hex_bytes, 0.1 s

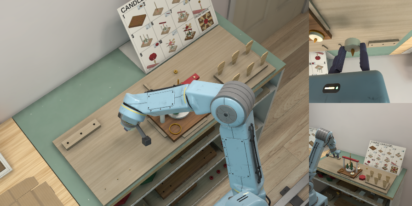R -151 1272 725, -22 96 19, -65 0 -76, 36. Base. Camera 1400, -4 84 54, 100 5 0

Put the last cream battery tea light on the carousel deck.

8AD6E87B485F80C943A2B800800800
